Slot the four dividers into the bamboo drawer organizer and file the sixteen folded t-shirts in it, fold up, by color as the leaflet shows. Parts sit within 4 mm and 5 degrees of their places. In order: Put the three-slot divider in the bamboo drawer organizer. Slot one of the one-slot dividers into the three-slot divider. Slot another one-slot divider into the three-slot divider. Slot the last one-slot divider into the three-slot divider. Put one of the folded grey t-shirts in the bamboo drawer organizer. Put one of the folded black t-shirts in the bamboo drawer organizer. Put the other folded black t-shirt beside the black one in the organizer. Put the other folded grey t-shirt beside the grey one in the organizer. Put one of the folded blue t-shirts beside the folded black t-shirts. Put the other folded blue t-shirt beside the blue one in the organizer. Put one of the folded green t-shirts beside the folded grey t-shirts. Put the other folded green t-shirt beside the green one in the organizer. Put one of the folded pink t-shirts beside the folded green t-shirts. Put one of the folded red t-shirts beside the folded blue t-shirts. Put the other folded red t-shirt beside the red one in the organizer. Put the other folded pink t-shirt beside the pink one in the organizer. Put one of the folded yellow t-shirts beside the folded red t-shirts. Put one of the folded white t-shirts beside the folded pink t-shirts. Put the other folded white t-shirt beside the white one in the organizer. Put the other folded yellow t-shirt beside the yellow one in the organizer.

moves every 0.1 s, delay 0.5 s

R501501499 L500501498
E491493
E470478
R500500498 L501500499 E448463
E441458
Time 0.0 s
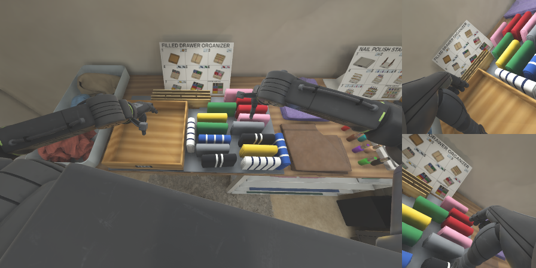C561 R551611342500600500525500597081t513490603i518589604m503590605r489590602l476588586e609564277 L455618329500600500475500403081t513510603i518411604m503410605r489410602l476412586e382572270 E515561

E455468
hold
R501501499
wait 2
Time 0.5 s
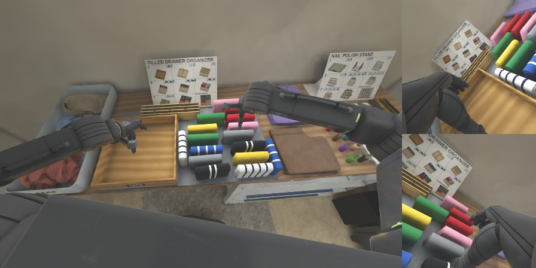C555 R536613346500600500512500599081t513490603i518589604m503590605r489590602l476588586e603565289 L443620320500600500488500401081t513510603i518411604m503410605r489410602l476412586e378574252 E507555

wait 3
L500501499
L501503501
L502505504499501499500e499499506
L503507507499502498500e500498510
L503508510498503498500e500498513
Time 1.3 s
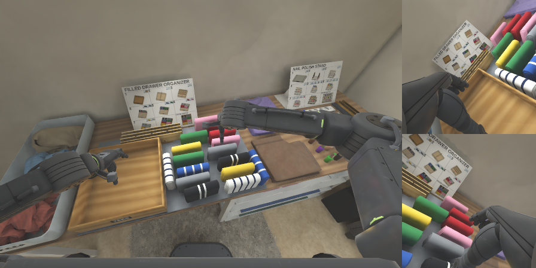C550 R522614348500600500500500600081t513490603i518589604m503590605r489590602l476588586e595567300 L433621311500600500500500400081t513510603i518411604m503410605r489410602l476412586e377575236 E500550

L502511513498504497500e500498513
L502512515497504497500e500497516
L500513518497504497500e500496518
L498513520497504498500e501495521
L495513522498504498500e500492520
L492512524499503498500e500489520
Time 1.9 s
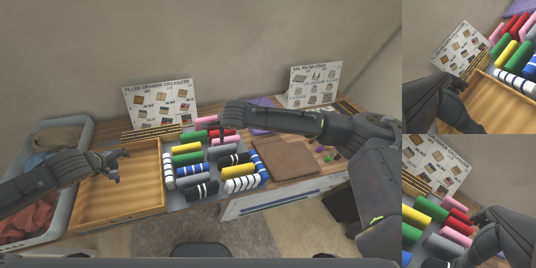C550 R522614348500600500500500600081t513490603i518589604m503590605r489590602l476588586e595567300 L433623314502600498498498400081t513510603i518411604m503410605r489410602l476412586e377576239 E500550

L487510526499502499500e500487520
L482508527e500484520
L478506527500500501500e500484518
L473503526501499501500e500483515
L469500525502498502500e500482513
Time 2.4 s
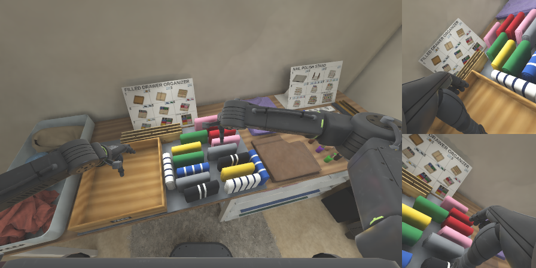C550 R522614348500600500500500600081t513490603i518589604m503590605r489590602l476588586e595567300 L433629322505600493491493401081t513510603i518411604m503410605r489410602l476412586e377575247 E500550

L465498524503497503500e500482511
L464495522504496503500e500482509
L464494520504496503500e500484507
L465492517504496503500e499485503
L468492514503496503500e499487502
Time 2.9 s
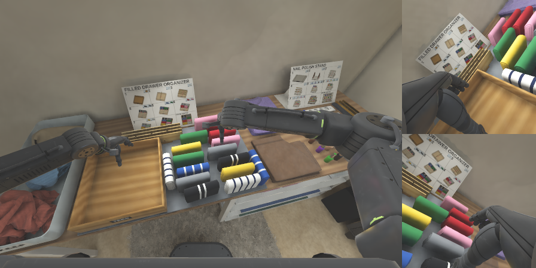C550 R522614347500600500500500600081t513490603i518589604m503590605r489590602l476588586e595567300 L424632334506599491490492401081t513510603i518411604m503410605r489410602l476412586e378568255 E500550

L473492511503496502500e499489501
L479494508503497502500e500492502
L486496504e500494502
L493498502501499501500
L498499500
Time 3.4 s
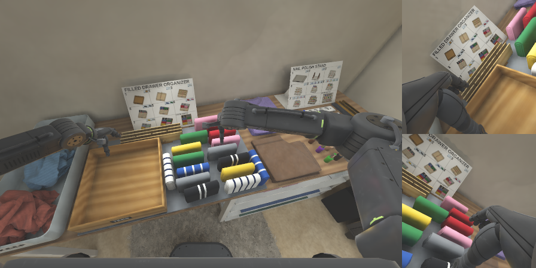C550 R522614347500600500500500600081t513490603i518589604m503590605r489590602l476588586e595567300 L408631345503600496495496400081t513510603i518411604m503410605r489410602l476412586e377561258 E500550

hold
hold
hold
hold
L502500498
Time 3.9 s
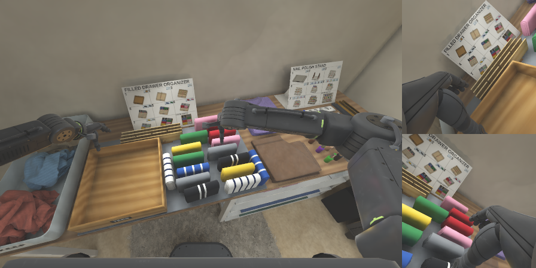C550 R522614347500600500500500600081t513490603i518589604m503590605r489590602l476588586e595567300 L399628348500600500499500400081t513510603i518411604m503410605r489410602l476412586e377558258 E500550

hold
L502500498
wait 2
R501500499
hold
Re500499501 Le500503500
Re500499502 Le499505499
hold
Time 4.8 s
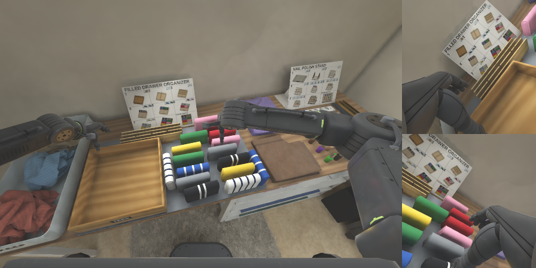C550 R522614347500600500500500600081t513490603i518589604m503590605r489590602l476588586e595567300 L399628348500600500499500400081t513510603i518411604m503410605r489410602l476412586e377558258 E500550

Re500497502 Le499508497
Re500497502 Le499511497
R501500499e500498502 L501500498e498514497
Re500499502 Le498515497
Re500499502 Le499515497
Re500499501 Le499516497
Re500498501 Le499515498
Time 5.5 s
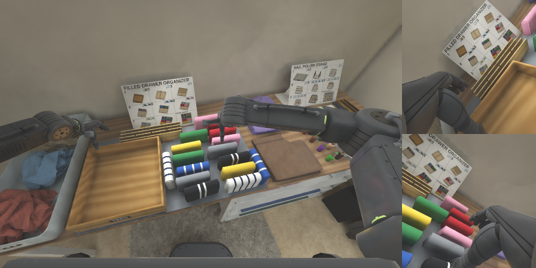C550 R522611347500600500500500600081t513490603i518589604m503590605r489590602l476588586e595564300 L399625348500600500499500400081t513510603i518411604m503410605r489410602l476412586e377557257 E500550

Re500498500 Le499515498
Re500498500 Le499516498
Re499500499 Le500517499
Re499501499 Le500519499
Re499502498 Le500520499
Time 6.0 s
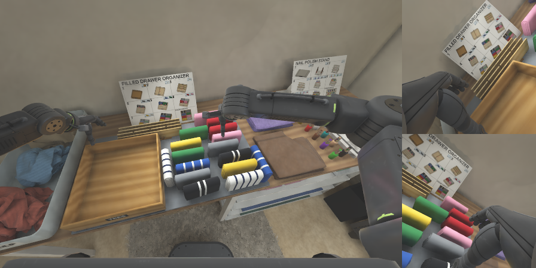C550 R522603347500600500500500600081t513490603i518589604m503590605r489590602l476588586e595556301 L399617348500600500499500400081t513510603i518411604m503410605r489410602l476412586e376556255 E500550

Re499502498 Le500521500
Re499503497 Le500519500
Re499503497 Le500520501
Re498504497 Le500519501
Re498504496 Le501519502
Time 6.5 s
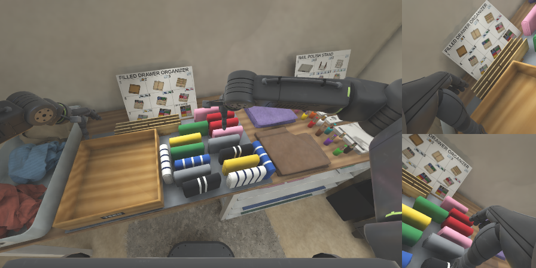C550 R522594348500600500500500600081t513490603i518589604m503590605r489590602l476588586e595547301 L399607348500600500500500400081t513510603i518411604m503410605r489410602l476412586e376554254 E500550

Re498505496 Le501520502
Re498505495 Le501520503
Re498505495 Le501521504
Re497505495 Le501519504
Re497506495 Le501519504
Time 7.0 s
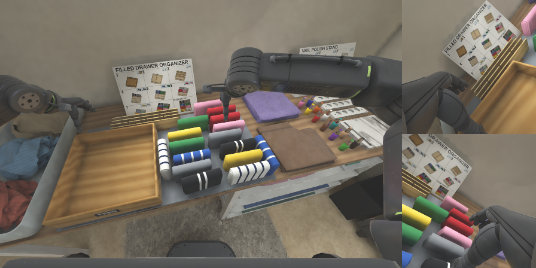C550 R522583348500600500500500600081t513490603i518589604m503590605r489590602l476588586e595538300 L399597348500600500499500400081t513510603i518411604m503410605r489410602l476412586e376552253 E500550

R501501498e497507494 Le502519505
Re497507494 Le502519505
Re497506495 Le502516505
Re497504496 L502501499e502512505
Re498503497 Le501509504
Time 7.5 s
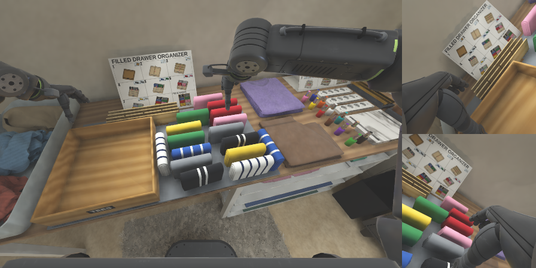C550 R522572348500600500500500600081t513490603i518589604m503590605r489590602l476588586e594530298 L399586348500600500500500400081t513510603i518411604m503410605r489410602l476412586e376550253 E500550

Re498503497 Le501507504
L501501499
R501502499
hold
hold
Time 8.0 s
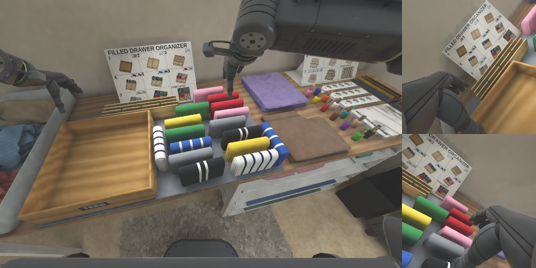C550 R522562347500600500500500600081t513490603i518589604m503590605r489590602l476588586e593523295 L399576348500600500499500400081t513510603i518411604m503410605r489410602l476412586e376548255 E500550

hold
R501502499 Lm500501500r500501500
R498506503501500500500t500506501i500494501m500494500r500494500l500496502e495497500 Lt500494501i500506501m500506500r500506500l500504502
R494513509t500511501i500489501m500488500r500488500l500491504e489493501 Lt500489501i500511501m500512500r500512500l500509504
R487522519503500500500t500511501i500487501m500488500r500488500e481494506 Lt500488501i500513501m500512500r500512500
R482530527504500500500t500512500i500489500m500488500r500488500l500495502e476502514 Lt500488500i500511500m500512500r500512500l500505502
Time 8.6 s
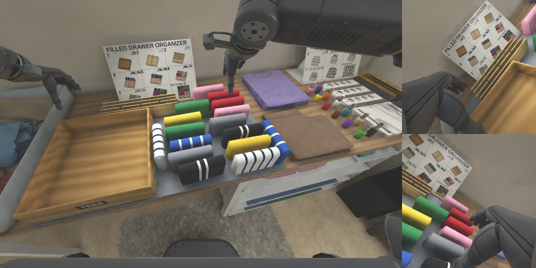C550 R522559348500600500500500600081t513490603i518589604m503590605r489590602l476588586e593521295 L399573348500600500500500400081t513510603i518411604m503410605r489410602l476412586e376547255 E500550

R477538533505500500500t500511500i500489500m500488500r500488500l501493502e471511520 Lt500489500i500511500m500512500r500512500l501507502
R475542536505500501500t500512500i500489500m500488500r500488500l501489502 Lt500488500i500511500m500512500r500512500l501511502
R474544537506500501500t500512500i500489500m500488500r500488500l500485502 Lt500488500i500511500m500512500r500512500l500515502
R474544537506500501500t500511500i500488500m500488500r500488500l500486501 Lt500489500i500512500m500512500r500512500l500514501
R474543537506500500500t500510500i500487500m500488500r500488500l500488500 Lt500490500i500506500m500507500r500505500l500512500
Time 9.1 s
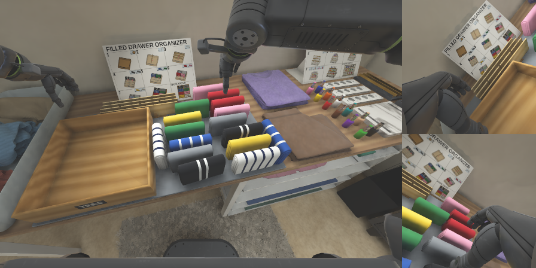C550 R518565354500600502500498600061t513502605i518575606m503576605r490576602l476579590e587519297 L399572348500600500500500400060t513498605i518425606m503424605r490424602l476421590e376547256 E500550

R474543537506500500500t500510500i500494500m500495500r500495500l500490500 Lt500495500i500506500m500505500r500505500l500504500
R475542536506500501500t500503500i500495500m500494500r500495500l500495500e460528514 Lt500497500i500504500m500503500r500503500l500503500
R477539533506500501500t500504500m500497500l500497500 Lt500498499i500503499m500501499
R482531526t500502499i500496499m500498499 Lt501489497i500507498m500504499r500502500
R487522518504500500500t501511497i500493498m500497499 Lt500498500i500502500m500501500
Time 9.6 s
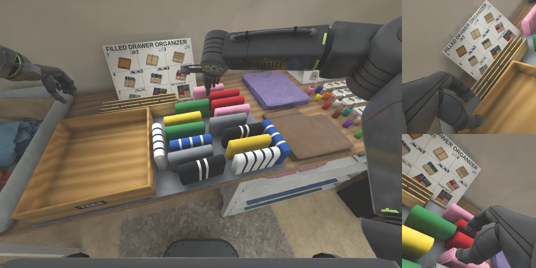C550 R508582369500600508500492600029t513518605i518559606m503559605r489559602l477562592e576527305 L399572348500600500500500400029t513482605i518441606m503441605r490441602l477438592e376547255 E500550

R493513509t500502500i500499500m500499500 Lt500493498i500504499m500502499
R498506503t500506498i500498499m500498499 Lt499504502i500497501m500499501
Rt499497501i500503500m500501500 Lt500503501
Ri500503500 Lt500504501m500499501
R501501499i500503501m500501501
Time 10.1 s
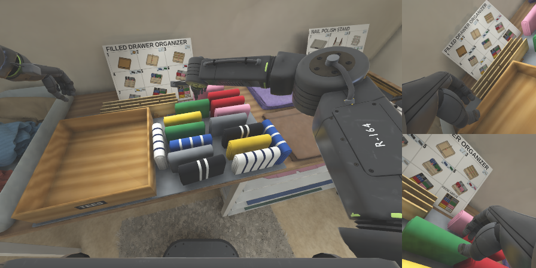C550 R498598384500599514500486599014t513525604i518551605m503552605r490553602l477554592e559540311 L399573348500600500500500400014t513473603i518448604m503446605r490445602l477443592e377547255 E500550

Rt500498501 B501501501
B505508510
B512521527
R497501500500500500500 B519534544
B524543555
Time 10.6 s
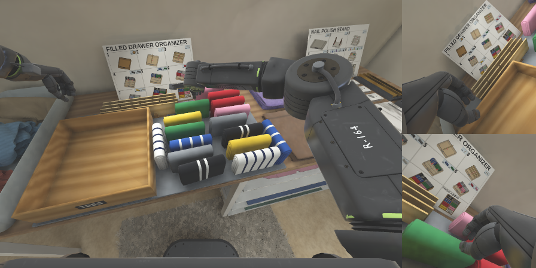C550 R496600386500599516500484599011t512528604i518551605m503552605r490552602l477554592e556543311 L399572348500600500500500400017t513475604i518446605m503445606r490445602l477443592e376547255 E500550

B526545558
B523541553
B518531540
R507498495 B510517522
hold
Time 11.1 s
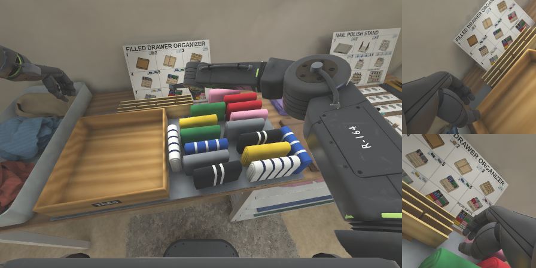C550 R495600386500599516500484599013t512527605i518552605m503552605r490552602l477554592e558543310 L398572349500600500500500400018t513476604i518446605m503445605r490445602l477443592e378547257 E500550

hold
hold
hold
hold
hold
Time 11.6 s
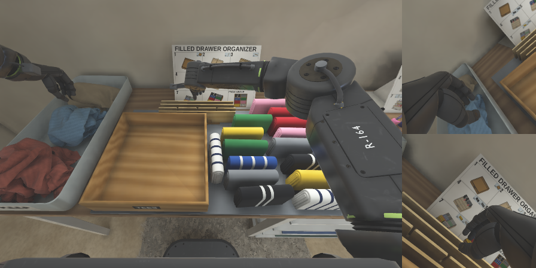C550 R497600385501599516500484599013t512527605i518552605m503552605r490552602l477554592e559543310 L401573348501600500499500400018t513476604i518446605m503445605r490445602l477443592e379547254 E500550

hold
hold
hold
hold
hold
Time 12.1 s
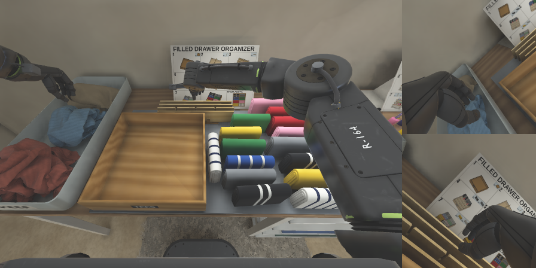C550 R496600386500599516500484599013t512527605i518552605m503552605r490552602l477554592e556543311 L399573348501600500500500400018t513476604i518446605m503445605r490445602l477443592e377547255 E500550

hold
hold
hold
hold
hold
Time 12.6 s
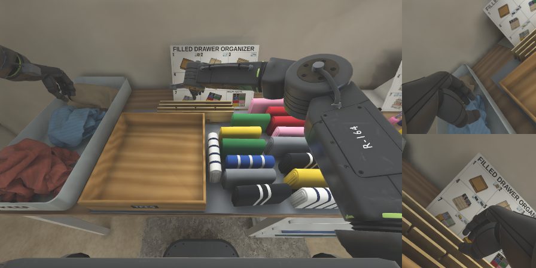C550 R496600386500599516500484599013t512527605i518552605m503552605r490552602l477554592e556543311 L399573348500600500500500400018t513476604i518446605m503445605r490445602l477443592e376547255 E500550

R501506499
R500514499
R499524498
R498529498
R499529498
R500525499
R500519498
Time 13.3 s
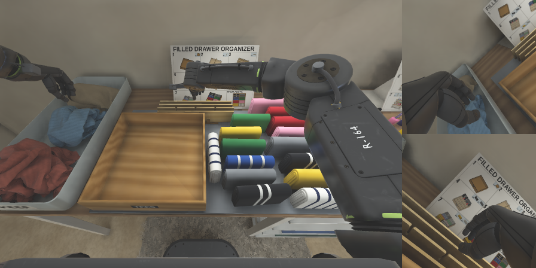C550 R496601386500599516500484599013t512527605i518552605m503552605r490552602l477554592e556543311 L399573348500600500500500400018t513476604i518446605m503445605r490445602l477443592e377547255 E500550

R500513498
R500510497
R501508498
R501506498
hold
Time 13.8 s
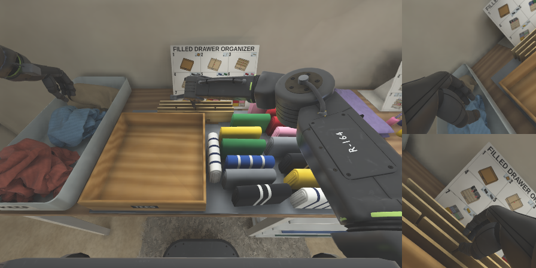C550 R495612386500599516500484599013t512527605i518552605m503552605r490552602l477554592e554550312 L399573348500600500500500400018t513476604i518446605m503445605r490445602l477443592e377547255 E500550

hold
hold
hold
hold
R502501498e499496500
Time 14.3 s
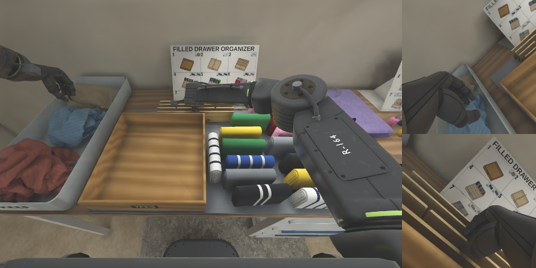C550 R495616385500599516500484599013t512527605i518552605m503552605r490552602l477554592e553553312 L399573348500600500500500400018t513476604i518446605m503445605r490445602l477443592e377547255 E500550

Re500496500
hold
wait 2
R501502498t500505500i500495500m500495500r500494500l500494500
R501503497
R502504496t500506500i500495500m500495500r500494500l500494500
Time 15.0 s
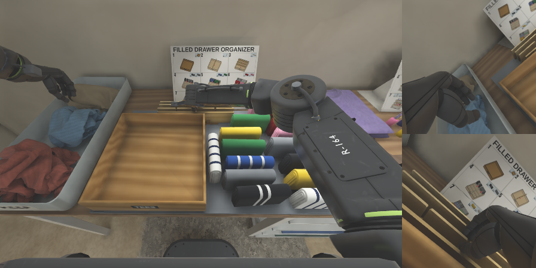C550 R495617385500599516500484599012t512527605i518552605m503552605r490552602l477554592e553553312 L399573348500600500499500400018t513476604i518446605m503445605r490445602l477443592e377548255 E500550

R502505497t500505500i500494500m500495500r500494500l500494500
Rt500501500m500495500r500499499
R501501499t500505498i500498499m500499499r500497499l501495500
R501497499499500500500t501512495i499496497m500498498r501497499
R501492499499499500500t502519492i499493496m500497497r501497499
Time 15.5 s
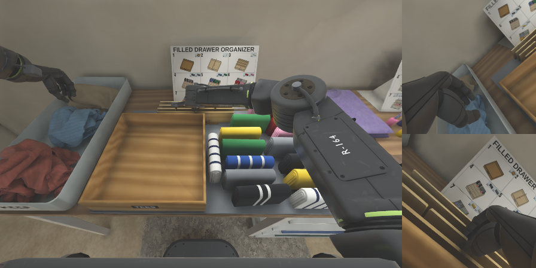C550 R495617385500599516500484599005t512531605i518548605m503548605r489548603l476549592e554553312 L399573348500600500500500400018t513476604i518446605m503445605r490445602l477443592e376548255 E500550

R501486500499498500500t502519492i499491496m500495497r501496498
R501482501498497500500l500499499
R501474501498495500500t502517493
R501468501498493500500m501495498e506481499
R501461500498494500500i500490496r500498499e507476497
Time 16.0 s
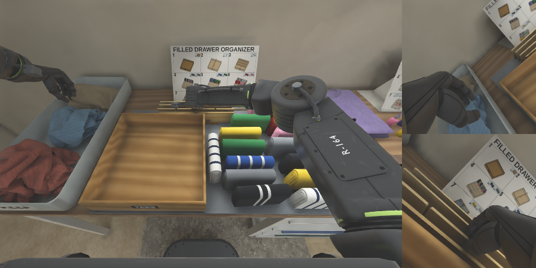C550 R495618384500599515500485599001t512532604i517546605m503546605r489546603l477543592e554554312 L399573348500600500500500400018t513476604i518446605m503445605r490445602l477443592e376547255 E500550

R501459499498496500500e504476497
R501463499498498500500e502480497
R501473499e500487498
R501485499e499493499
Re499496499
